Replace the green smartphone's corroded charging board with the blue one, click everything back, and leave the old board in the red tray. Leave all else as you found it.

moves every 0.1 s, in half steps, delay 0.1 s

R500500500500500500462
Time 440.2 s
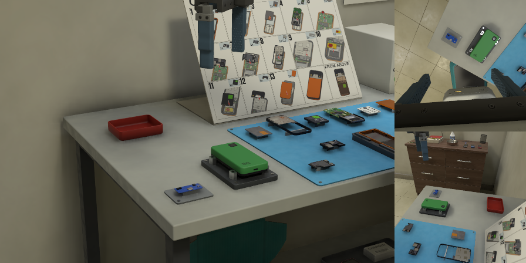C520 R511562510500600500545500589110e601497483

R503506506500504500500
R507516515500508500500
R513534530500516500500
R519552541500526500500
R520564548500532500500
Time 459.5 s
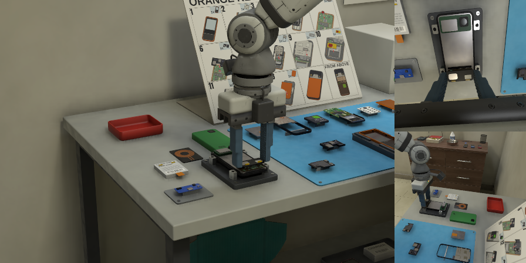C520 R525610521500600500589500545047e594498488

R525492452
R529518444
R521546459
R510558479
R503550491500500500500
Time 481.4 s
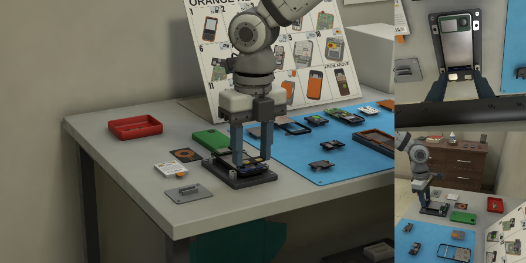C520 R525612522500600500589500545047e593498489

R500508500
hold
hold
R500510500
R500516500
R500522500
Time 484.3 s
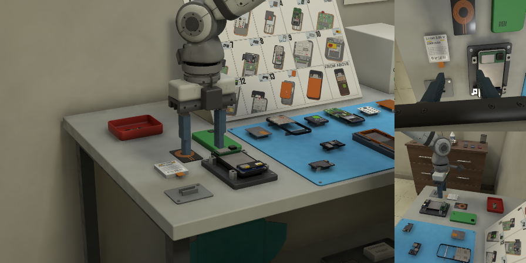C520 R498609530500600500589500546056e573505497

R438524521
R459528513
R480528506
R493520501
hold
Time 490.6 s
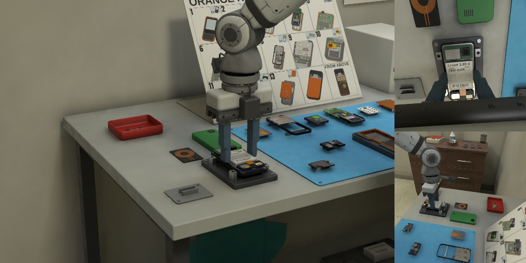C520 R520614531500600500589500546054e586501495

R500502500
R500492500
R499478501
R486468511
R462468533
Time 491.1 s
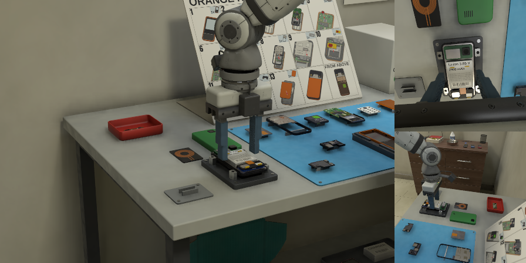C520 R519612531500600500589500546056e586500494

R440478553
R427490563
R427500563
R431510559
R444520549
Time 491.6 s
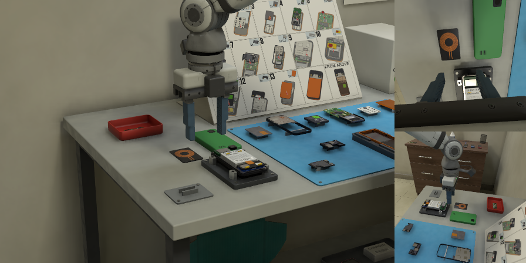C520 R502609547500600500589500546056e572507504

R458530534
R475532520
R487528510
R496518504
hold
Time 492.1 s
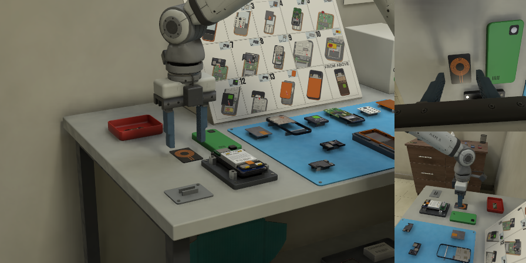C520 R495616552500600500589500546056e565512509

hold
R501500499
hold
R500508500
R500520500
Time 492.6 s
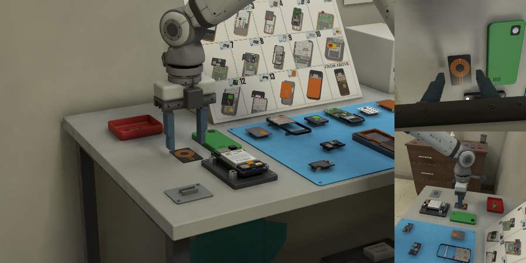C520 R495616552500600500589500546056e565512509

R500528500
R500524500
R500516500
hold
hold
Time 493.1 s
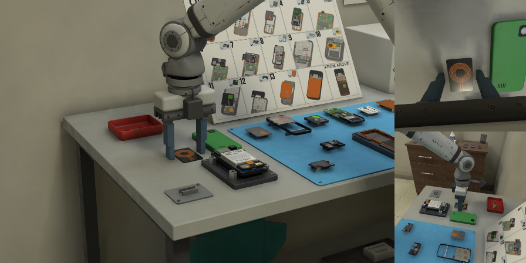C520 R495621552500600500589500546056e563514510

R501502499500500500460
R501502499500500500460
R501502499500500500460
R500502500500500500460
R501502501500500500460
R500502500500500500490
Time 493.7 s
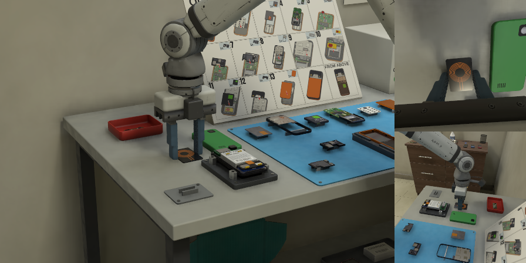C520 R495621552500600500589500546043e563514510

R500500500500500500490
R500490500500500500490
R501474499
R514450489
R529438473
R553448451
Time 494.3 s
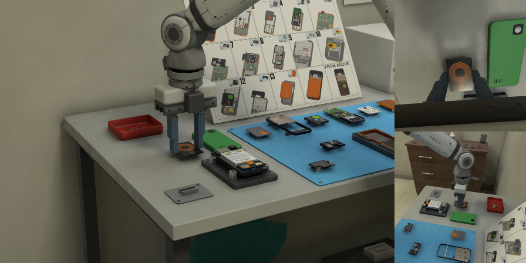C520 R497615551500600500589500546043e569510506

R571470433
R578488426
R576498428
R564504440
R552506453
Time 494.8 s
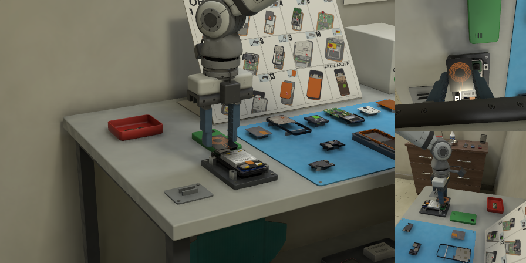C520 R515609534499600501589500546043e586500494

R535510467
R521512481
R508508491
R503502497
hold
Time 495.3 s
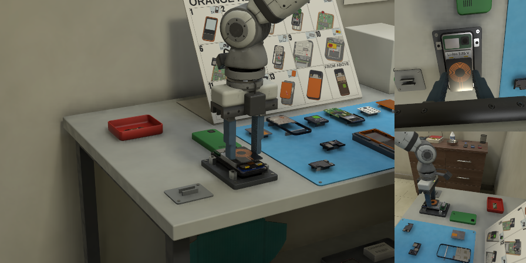C520 R522611527500600500589500546043e590499492

hold
R500504500
R501508499
R500510500
R500506500
R500504500
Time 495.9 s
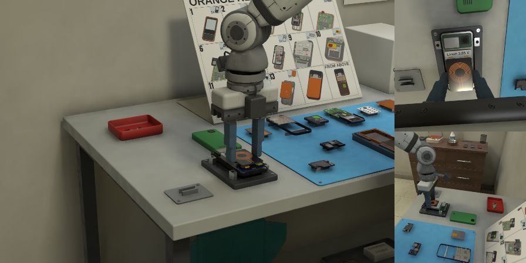C520 R522613527500600500589500546043e589499492

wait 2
R500508500
R500514500
R500520500499502499500
R500524500
hold
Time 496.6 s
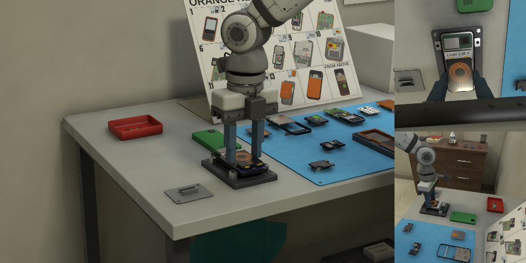C520 R522613527500600500589500546043e589499492

hold
R500518500
R500512500
R500508500
R500506500
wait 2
R500504500500500500525
hold
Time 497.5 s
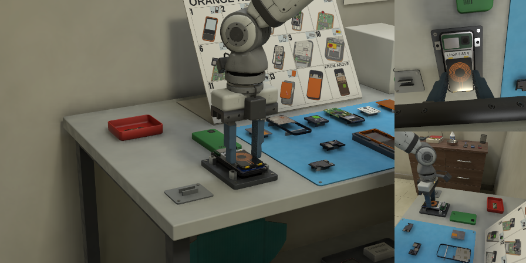C520 R522613527500600500589500546043e589499492

hold
hold
hold
hold
R500494503
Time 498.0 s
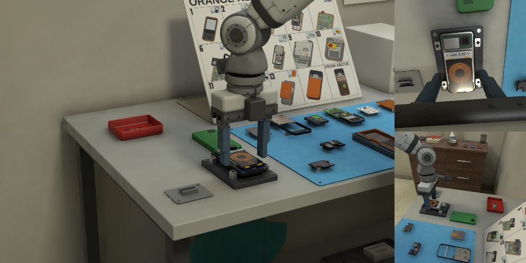C520 R522613527500600500589500546068e589500492

R499480510
R490474533
R480478567
R473490594
R470496608
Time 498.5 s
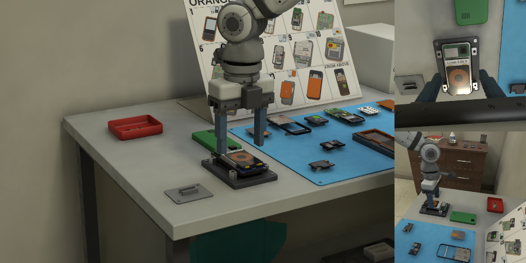C520 R520609534500600500589500546068e587500494

R470500608
R470506602
R476514588
R481524568
R486528545
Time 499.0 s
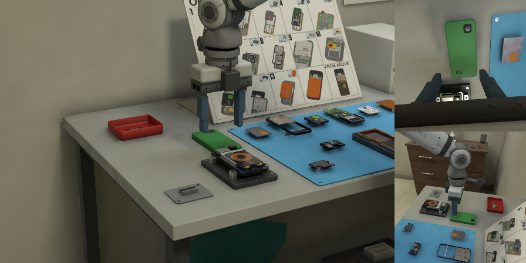C520 R512611563500600500589500546068e574509511

R493528524
R497520509
R500510500500500500500
hold
hold
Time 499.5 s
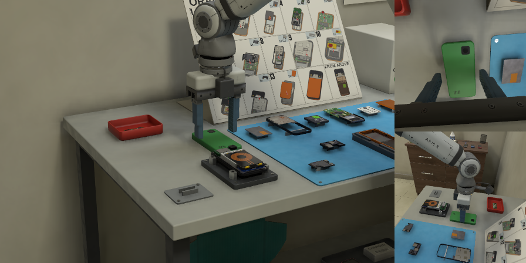C520 R510616567500600500589500546068e572511514

hold
R500510500
R501522501
R501524501
R500516500
R500508500
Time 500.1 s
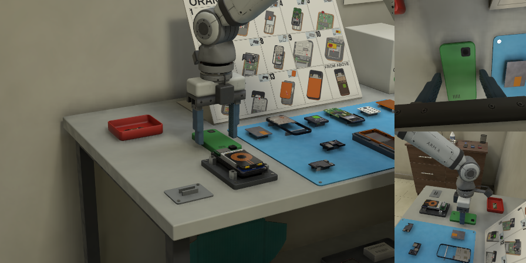C520 R511619567500600500589500546068e571512515

hold
hold
hold
R500500500500500500460
R500500500500500500460
R500500500500500500460
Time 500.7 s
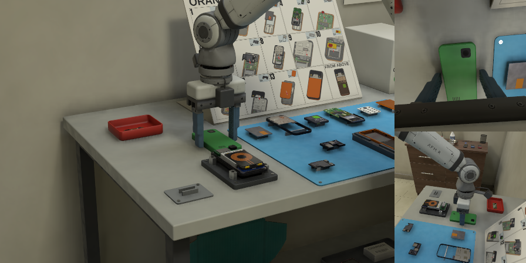C520 R511621567500600500589500546066e570512516

R500498500500500500460
R500498500500500500490
R500498500500500500490
R500494500500500500490
R500482500
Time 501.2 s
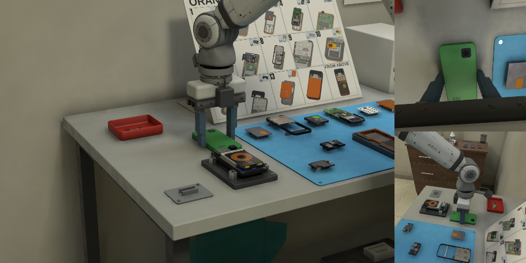C520 R511620567500600500589500546057e570512516

R503462489
R507442470
R515442442
R523460413
R528482396
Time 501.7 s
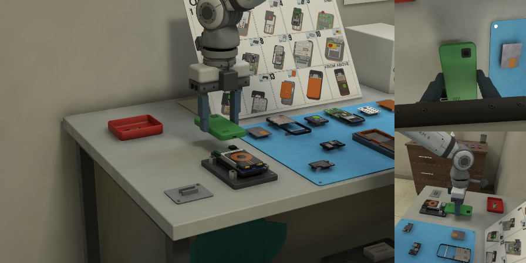C520 R513609559500600500589500546057e576507509

R528494394
R524502406
R520506422
R515508442
R509510462
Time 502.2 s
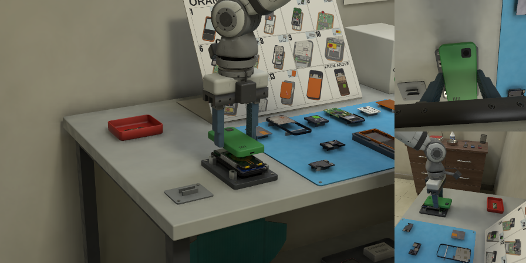C520 R519609535500600500589500546057e586501495

R505510480
hold
R500502500
hold
hold
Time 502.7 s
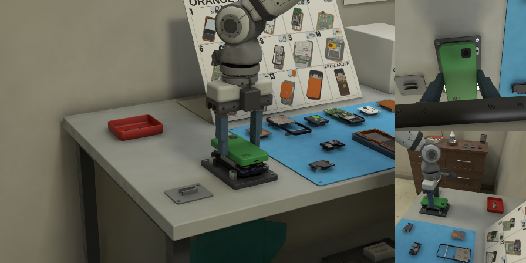C520 R520610531500600500589500546057e588500493

R500508500
R500516500
R500518500
R500512500
R500508500
